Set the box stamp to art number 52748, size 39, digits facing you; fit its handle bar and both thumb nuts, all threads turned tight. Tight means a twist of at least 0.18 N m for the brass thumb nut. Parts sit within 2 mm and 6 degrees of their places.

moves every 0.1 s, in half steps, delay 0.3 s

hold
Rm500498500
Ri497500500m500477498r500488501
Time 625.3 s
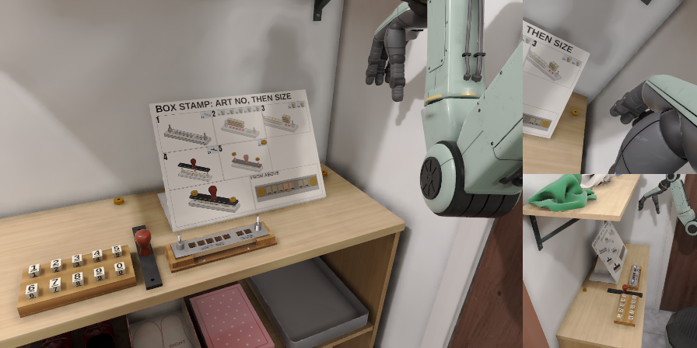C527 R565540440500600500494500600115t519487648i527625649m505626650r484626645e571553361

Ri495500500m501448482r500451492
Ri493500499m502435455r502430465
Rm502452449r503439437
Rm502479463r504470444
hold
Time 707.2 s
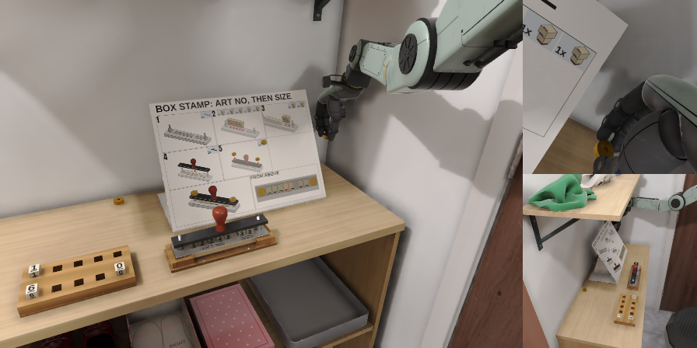C527 R552591505501600498472502596017t519538648i531575650m508573650r486551568e568518393

R512500437t501515496i498491497m500493497
R510500434
R509502431
R502504419t502515496
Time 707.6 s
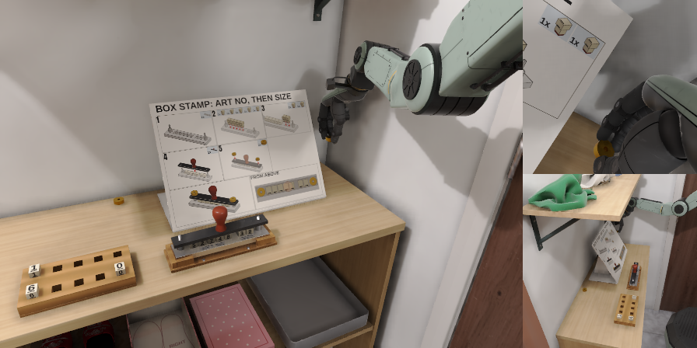C527 R554590496500600499472501596017t519538648i531575650m508573650r486551568e569532381

R493504407
R484504399498484499500
R473504399498456499500
R463506407497438501500
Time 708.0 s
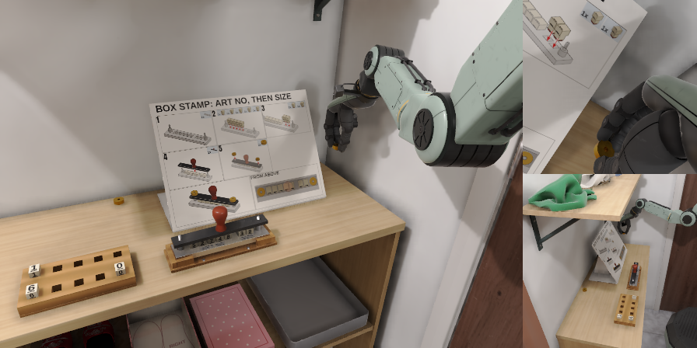C527 R556591480500600499472501596016t519538649i531574650m508573650r486551568e570545364

R457508420496434500500
R454508432496434500500
R452508440497432501500
R449508445497432501500
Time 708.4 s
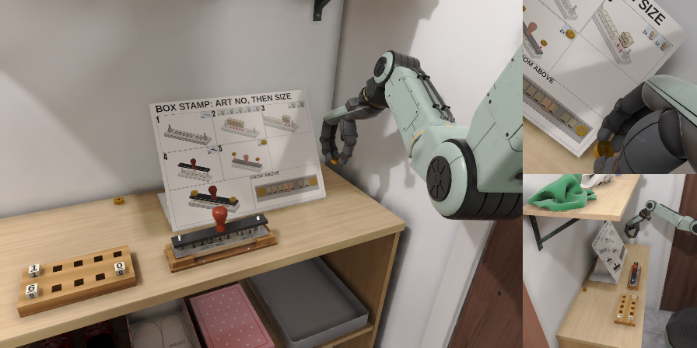C527 R549592458502600500442501582016t519538649i531574650m508573650r486551568e570551352

R447508449497432501500
R446510453497434501500
R444510457497434501500
R441510459497432501500
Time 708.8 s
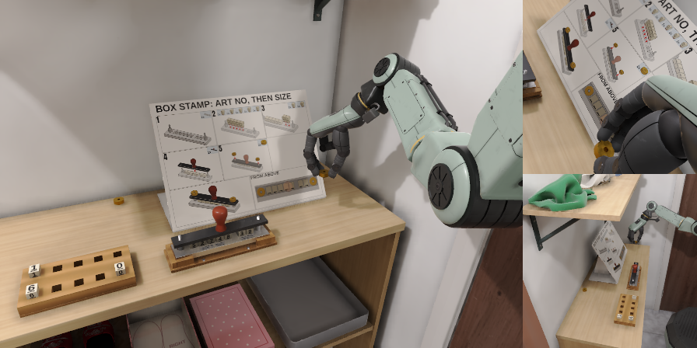C527 R537594444503600500407503537016t519538649i531574650m508573650r486551568e569551353

R438510460497432501500
R435512460499434502500
R431516460499434502500
R425520461497436501500
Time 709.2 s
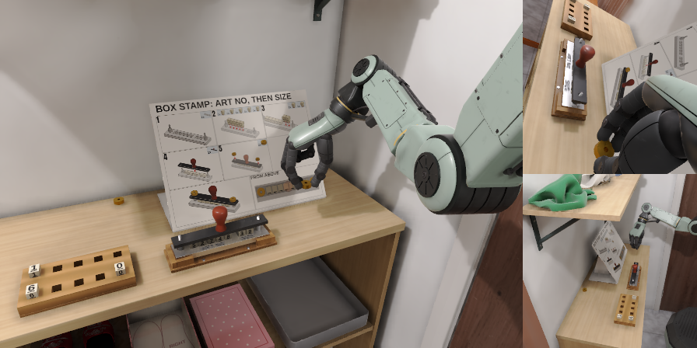C527 R526596436503600501400503494016t519538649i531574650m508573650r486551568e564548359

R421522464497442501500
R433522468499458502500
R455518477500480500500
R477510488
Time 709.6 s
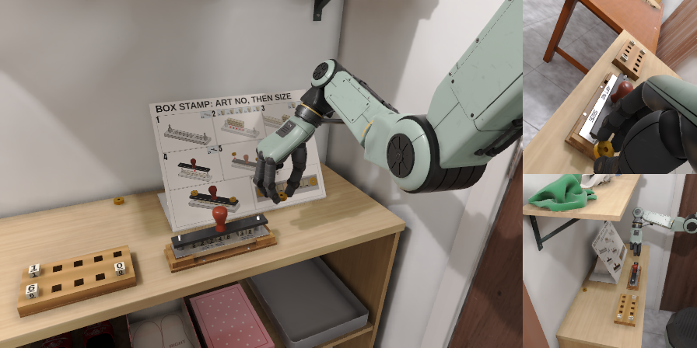C527 R508601426502600501418502443016t519538649i531574650m508573650r486551568e554543365

hold
Rt503515496
hold
R500500500
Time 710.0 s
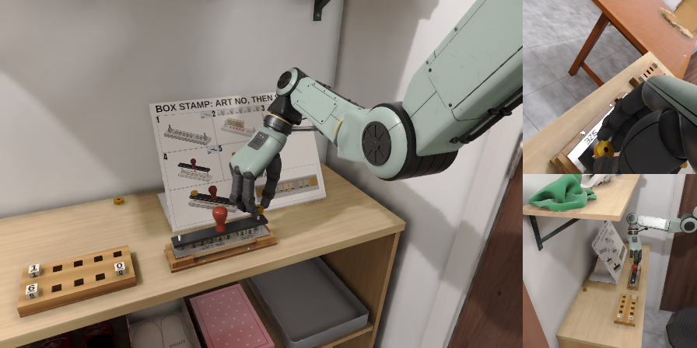C527 R502603423502600501423503436016t519538649i531574650m508573650r486551568e550541366

R500502500
R503508502
R505510503
R502510501
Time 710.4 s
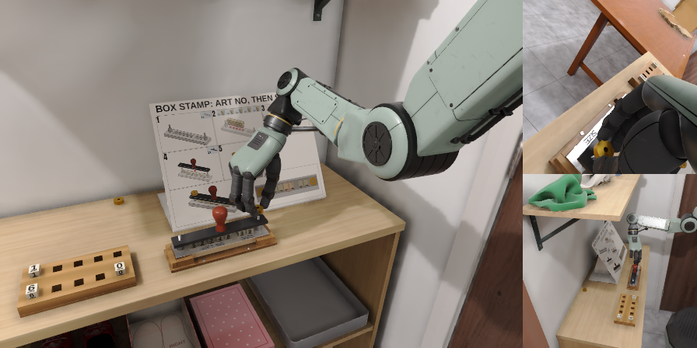C527 R502603423502600501423502436017t519538649i531574650m508573650r486551568e551542366

R500508500
R500506500
R500508500
R500510500
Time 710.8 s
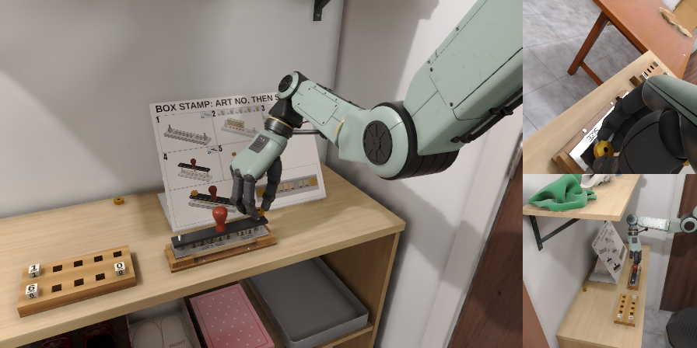C527 R502606424502600501423502436017t519538649i531574650m508573650r486551568e551541366

R500506500
R500502500
hold
hold
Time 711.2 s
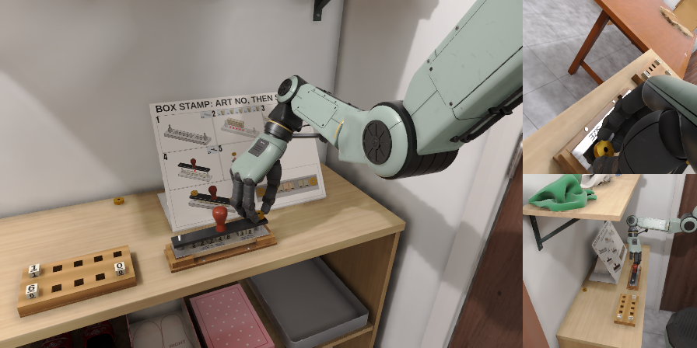C527 R502608424502600501423502436016t519538649i531574650m508573650r486551568e551541366

hold
R500502500t501508498i499496499m500497499
Rt500501500i500499500m500499500
Rt500499500i500501500m500501500
R500502500i500501500
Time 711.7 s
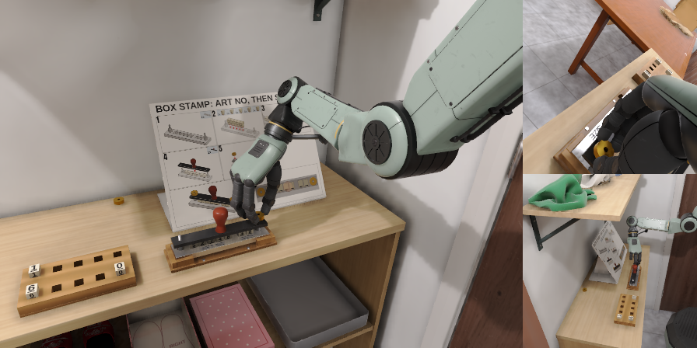C527 R502608424502600501423502436017t519538649i531574650m508573650r486551568e551541366

Rt500499500i500501500m500501500
R500500500500502500500i500501500m500502500
R498498499500512500500t500495500i500505500m500506500r500500501
R499498497500522500500i500505500m500506500r500498505
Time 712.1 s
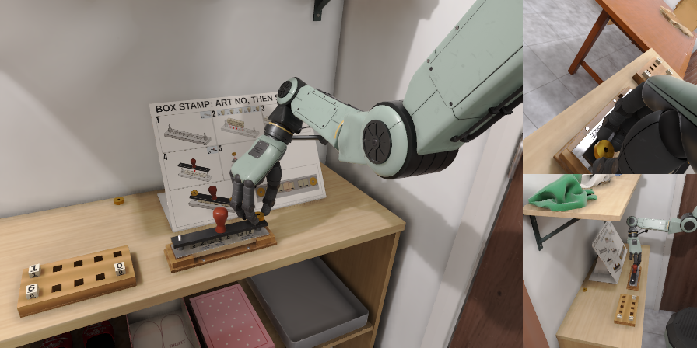C527 R502608424502600501423502436020t519536649i531576650m508574650r486551568e551541366

R499498497499528502500r500499506
R500500500499530502500t500499500i499500500r500499506
R500502500500522500500t500501500i500499500r500499506
R500504500500512500500i500499500r500499506
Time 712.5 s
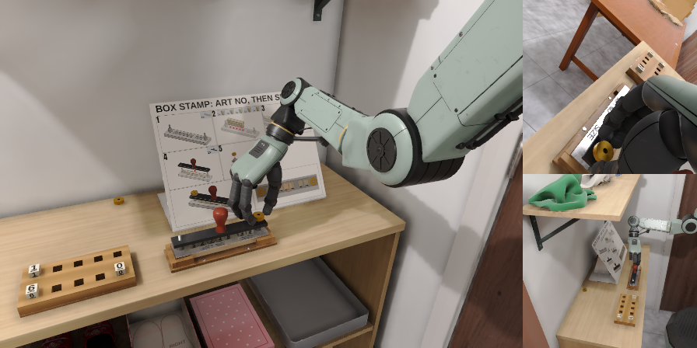C527 R502608423502600501415502448030t519531649i531581650m508580650r486550572e553544363

R500506500
R500506500
R500506500
R500506500
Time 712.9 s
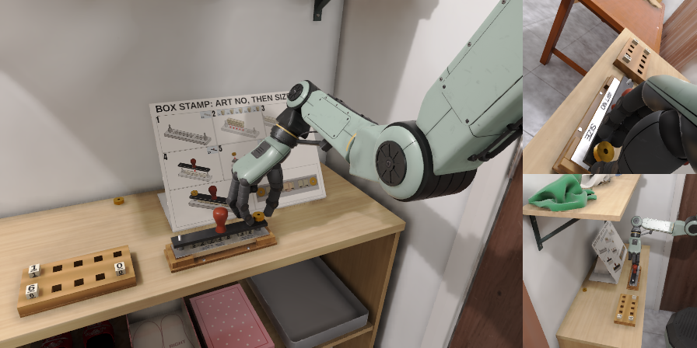C527 R502609423502600500409502458029t519532649i531580650m508580650r486549579e554546360

hold
hold
R502502501
R502498501
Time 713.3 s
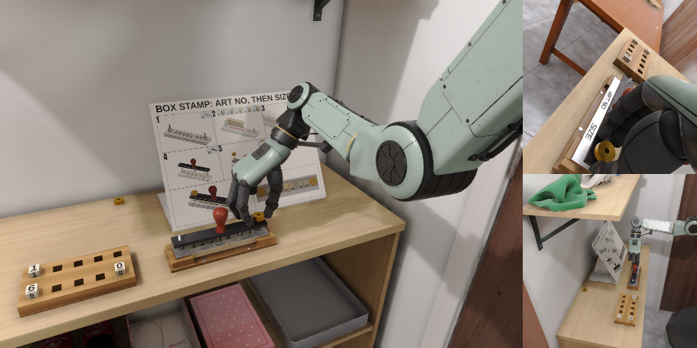C527 R502609423501600500409501458029t519532649i531580650m508580650r486549579e554546360

R501496498
R501494498
hold
hold
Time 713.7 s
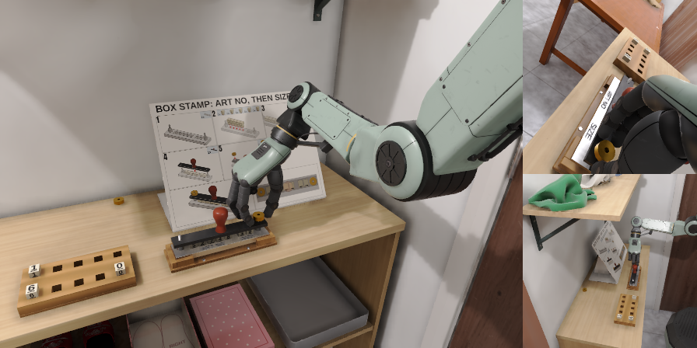C527 R502609423502600500409502458029t519532649i531580650m508580650r486549579e554546360

hold
R499500502500504500500t500505500i500496500m500497500
R500500500500508500500t500506500i500494500m500495500
R501500498500506500500m500495500
R500500500500504500500t501503499i500499500m500500499
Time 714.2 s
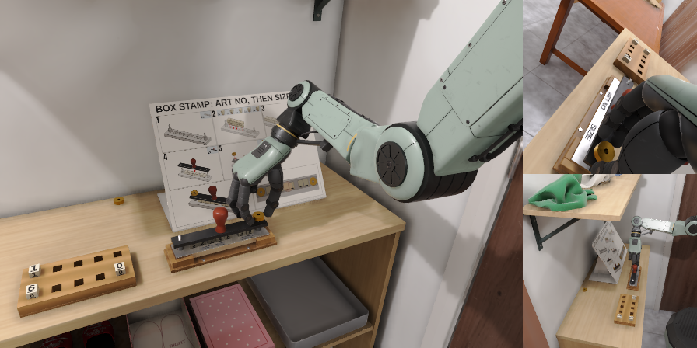C527 R502608424502600500409502459028t519533649i531580650m508580650r486549579e554546359

Rt502507498i499499499m500500499r500500498
R498500499t501506498r500500496
R498500499500502500500t501509498i499496499m500497500
R498500499500504500500t502513497i499494499m500495499r500500497
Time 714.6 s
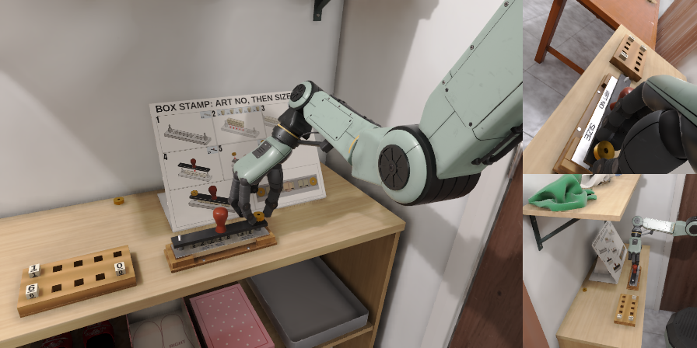C527 R502608424502600500408502462021t519536649i531576650m508577649r486549579e555547359

R498498499500510500500t502517495i499492498m500493498r500500497
R498498499502518501500t502516496r500500497
R498500499500532500500t503513496i499494498m500498499r500501497
R498500499500548500500t503511497i499495498r500501497
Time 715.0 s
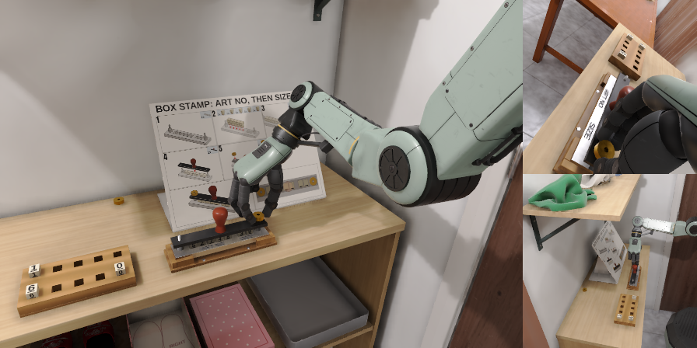C527 R502608424502600500407502464018t518537649i530575650m508574649r486549575e555547357

R498500499500562500500t503509498i500496499m499500500r500501497
R500500500502568501500t503509498r500501497
R500498500502570501500r500501497
R498500499500572500500t503508498i499496499m501500500r500501498
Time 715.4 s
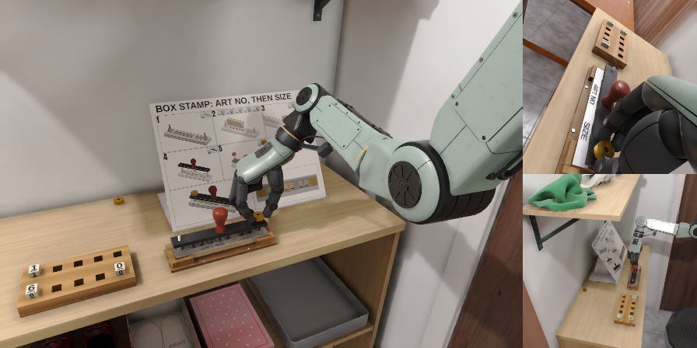C527 R502608424502600499400502492018t518537648i530575650m508573648r486550571e558552348

R498500499501568498500
R498500499503566499500t503507499i499497499
R498500499502564501500
R500498500502560501500
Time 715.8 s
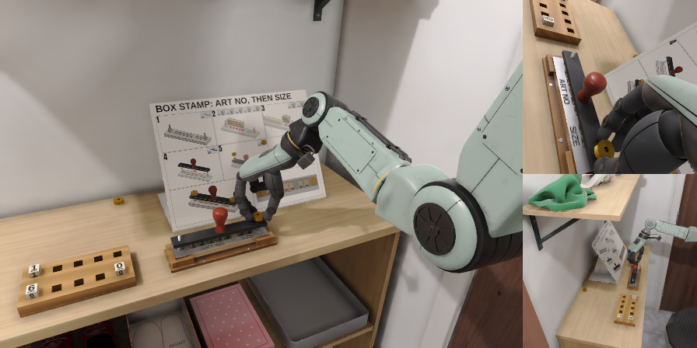C527 R503608424502600498410503544018t518537648i531575650m508574649r486551568e561556334

R499500502503558499500t503506499r500500501
R499500502501558498500t503505499i499497500
R500500500500558500500i499498500m500501500r500499502
R500500500502558501500t503504499r500499502
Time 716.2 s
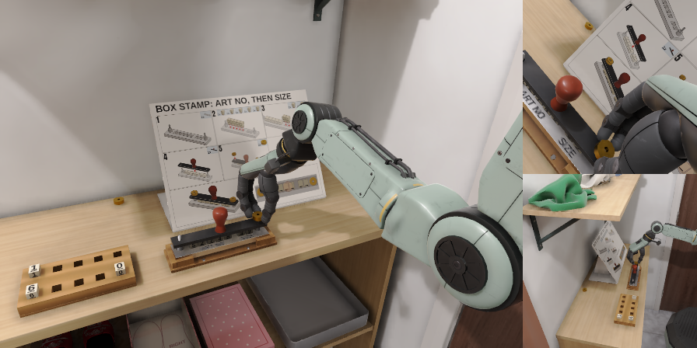C527 R503609423501600498444502583018t518537649i531575650m508574649r486551568e563558326

R499500502501558498500r500499503
R500500500501560498500t502503499i500498499r500499503
R500500500501562498500r500499503
R499500502501566498500t502505499i500497499
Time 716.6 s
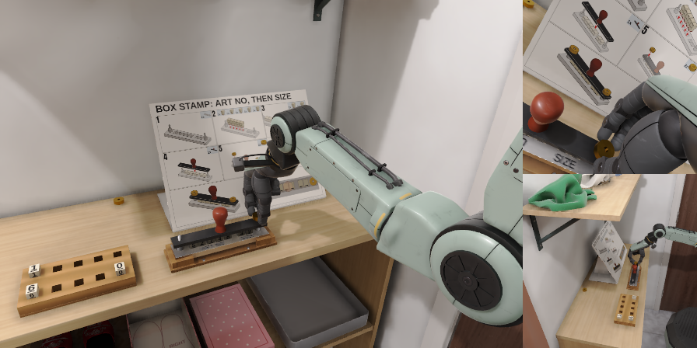C527 R503608423500600498480502598019t519537649i531576650m508575649r486550570e561558325

R499500502498568499500t502507498i499496499m500499500r500501500
R500500500498570499500t502510498i499496499m500498500r500501497
R500500500499572497500i499496499
R501500503499572497500r500501497
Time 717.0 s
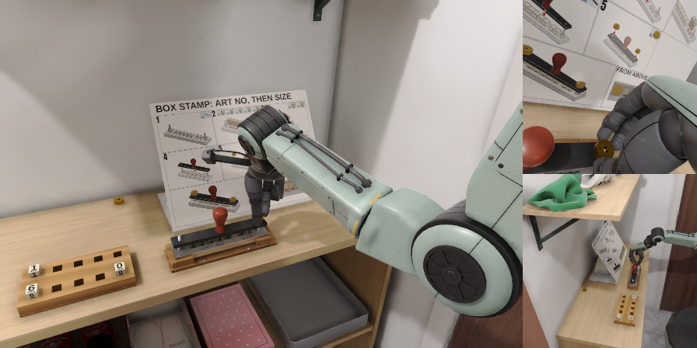C527 R503609423498600498534503594020t519536649i531575650m508575649r486549573e554557330

R501500503499570497500r500501497
R502500501498570499500t503508498i499497499
R502500501498572499500t503506498
R502500501498568499500t503505499i500498499m499500500r500500501
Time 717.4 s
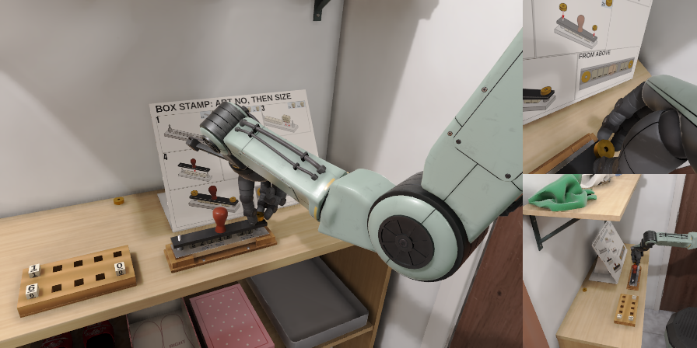C527 R503609423498600499577502563018t518537649i531575650m508574649r486551569e543552339

R502500501498554499500r500499502
R503498499499536497500t503507498i500497499
R503498499499518497500t503509498i499496499m500499499r501500500
Rr500501499
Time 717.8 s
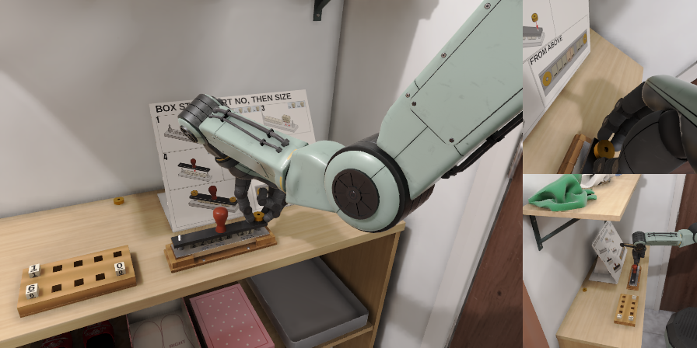C527 R502609423497600500598503520019t519537649i531575650m508574649r486551569e534544350

Rt503510498i499495499r500501498
Rt503511498m500499500
Rt502506499i499497500
R503500502500496500500t500501500i500499500m500499500r500500501
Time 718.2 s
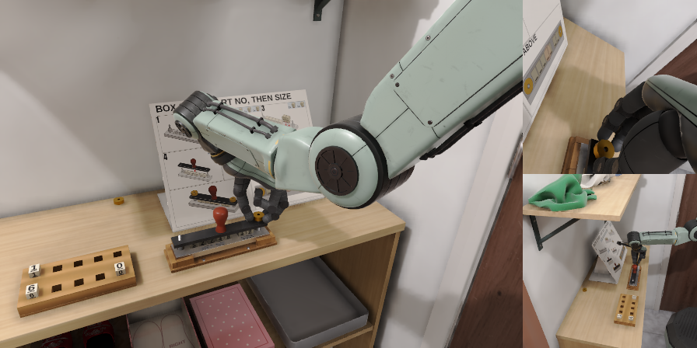C527 R502609423498600500599502513018t519537649i531575650m508573648r487551569e532543352

R503500502500490500500t500499500i500501500m500501500
R504498500500486500500
R502498501500478500500t501500500i500502500m500502500
R502500501500464500500t500500499i500502500m500502500
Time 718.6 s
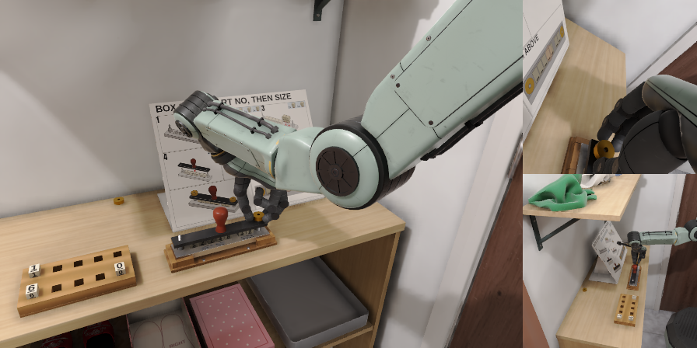C527 R503608423498600500599502516020t518535649i531575650m508573649r486551569e533543351

R502500501500452500500t500498499i500503500m500503500
R502500501502440501500
R500500500502432501500m500502500
R500500500502430501500m500502500r500499503
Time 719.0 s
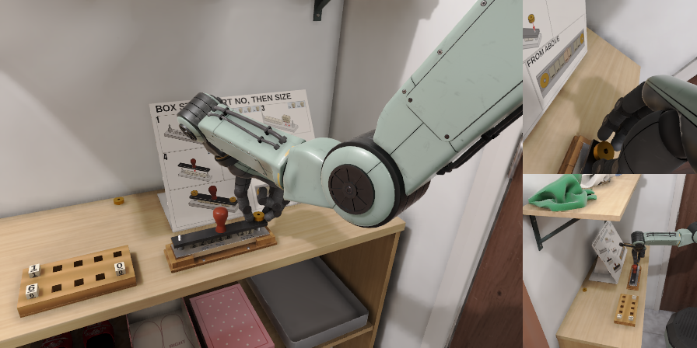C527 R503608423498600498589502546025t519533648i531578650m508576649r486551569e537548346

R500500500502430501500i500501500m500502501r500498505
R500500500500430500500t501500500m500502501r500498507
R500500500502430501500r500499506
R500500500502432501500m500501500r500499505
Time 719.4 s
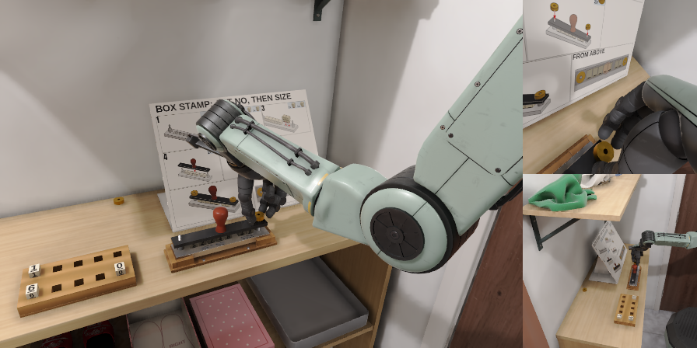C527 R503608423499600498552502585028t519532648i531579650m508579649r486550573e548554335

R500500500502434501500
R499500502501436503500r500499502
R499500502501438503500
R500500500501440503500r500500501
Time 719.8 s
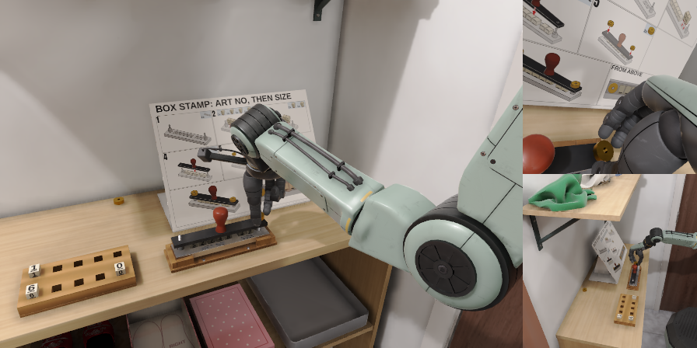C527 R503608424501600498509502600028t519532648i531580650m508580649r486549578e558557327

R500500500501442503500
R499500502500444500500
R497500501500444500500
R498500499499444502500
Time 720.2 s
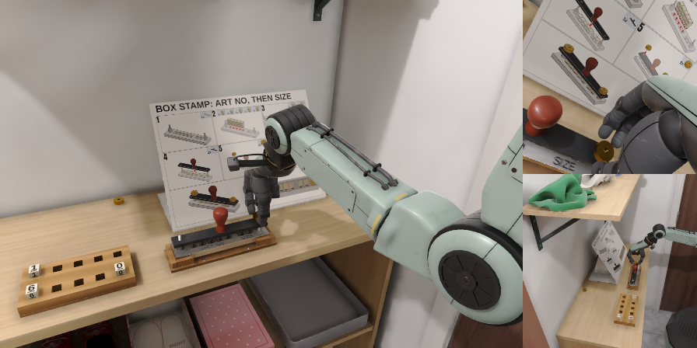C527 R503608424501600498459502591028t519532648i531580650m508580649r486548580e562558325

R500500500499442502500
R499498502499440502500
R500500500499438502500
R499500502499436502500
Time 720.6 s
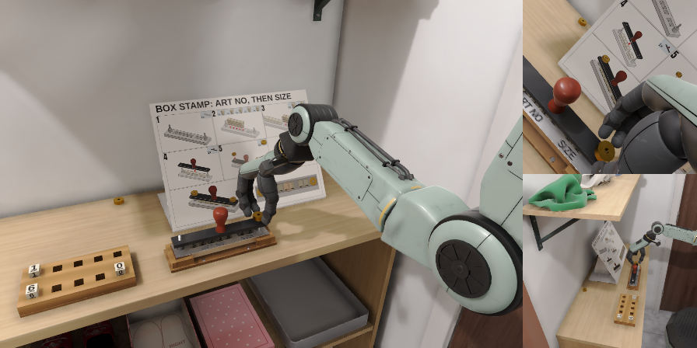C527 R503608424502600499428502569028t519532648i531580650m508580649r486548580e562558329

R499500502498434499500
R498500499498432499500
R498500499498430499500
R500500500498430499500
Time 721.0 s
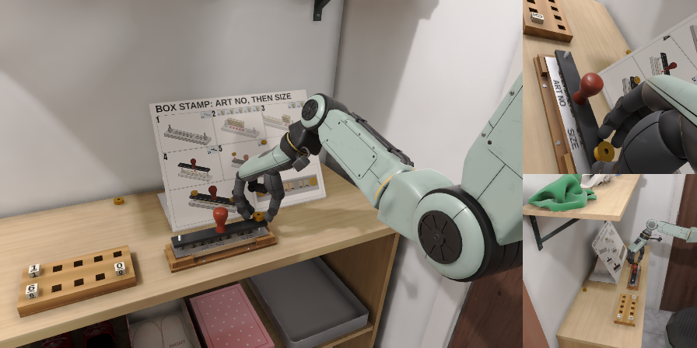C527 R502608424502600500404502527028t519532648i531580650m508580649r486548580e560555340

R500498500497430501500
R500498500497430501500
R500500500498430499500
R499500497498430499500
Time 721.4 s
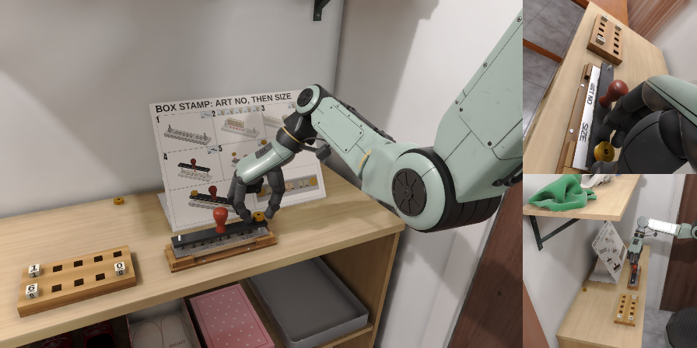C527 R502608424502600501404502474028t519532648i531580650m508580649r486548580e556549354

R499498497498430499500
R500498500499430497500
R500498500499430497500
R501498498499430497500
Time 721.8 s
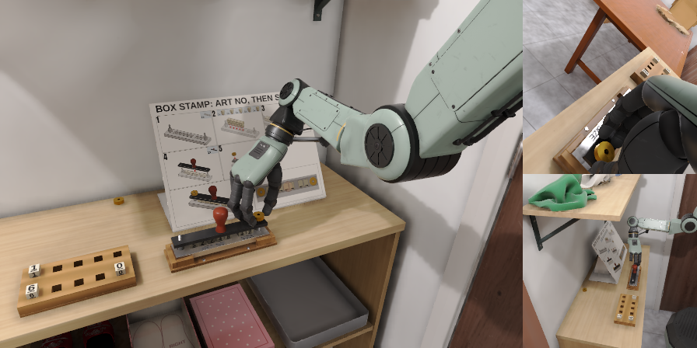C527 R502608423500600502431501428029t519532648i531580650m508580649r486548580e549539368

R501498498501436498500
R500498500501450498500
R500500500499468497500
R500500500498486499500
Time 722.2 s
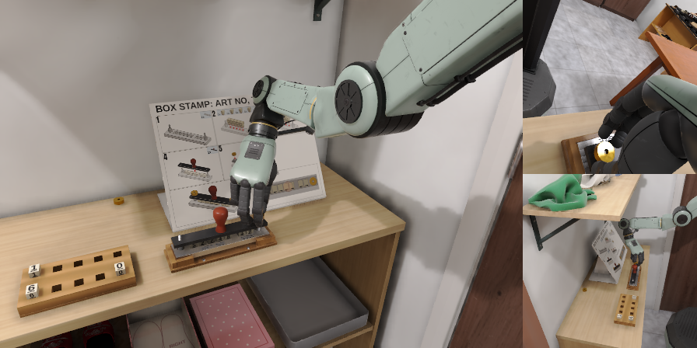C527 R502608423500600502476502403028t519532648i531580650m508580649r486548580e540529378

hold
hold
R501500498501504498500i500498500m500499500
R500500500501508498500t500504500i500495500m500496500
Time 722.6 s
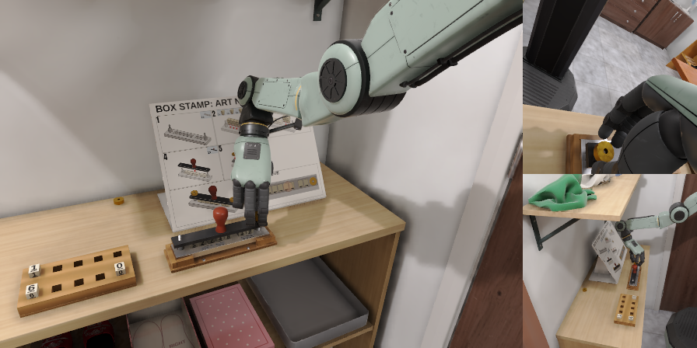C527 R502608423500600501491501400028t519532648i531580650m508580649r486548580e537525380

R500500500500506500500i500495500
Ri500496500m501496500
R500500500500502500500t500501500i500499500m501500500
Rt501508498i499497499m500498499r500500498
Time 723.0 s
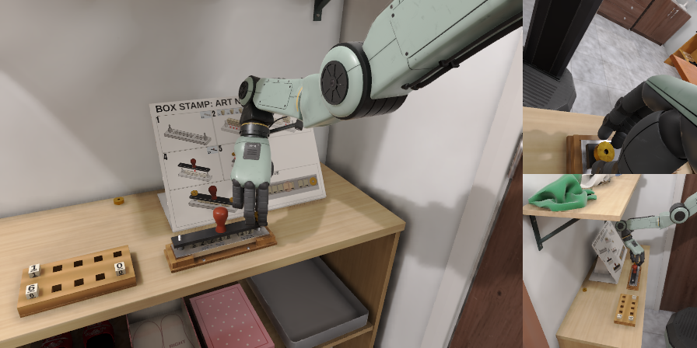C527 R502608423500600502487502401022t520534649i531575650m508576649r486548580e537525380

R501500498500502500500t501515496i499494498m499495498r500500496
R501500498500504500500i499493498
R500500500500510500500t501515496i499491497m500494498r500500496
R498500499500518500500r500500497
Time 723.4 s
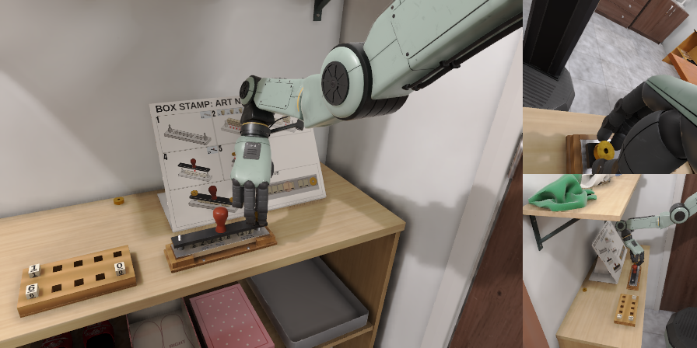C527 R502608423500600502485502401018t519537648i531574650m508574649r486548577e537526380

R498498499500534500500t502515496r500500497
R500500500500548500500t503514496i498492498r500501497
R500500500502558501500t503511497i498494498m500497499r500501497
R500500500502566501500t502508498i499495499m500498500r500501497
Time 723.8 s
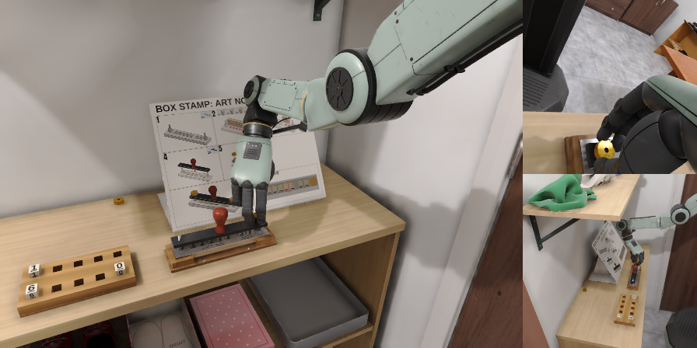C527 R502608423501600502466502406017t519537648i531573649m508573648r486549573e540529378

R500500500499570502500i499494498r500501497
R500500500499570502500t502510498r500501497
R500500500502570501500m500497499r500501498
R500500500502568501500t502509498m500498499r500502499
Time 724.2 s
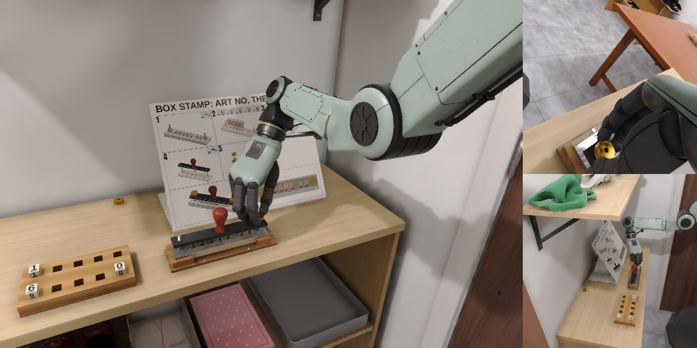C527 R502608423502600501429502430018t519537648i531574650m508573649r486550570e549539369

R500500500502568501500t502508498i499495499
R500500500500570500500t502507498m500499499
R500500500500570500500i499496499
R500502500502570501500t502506499
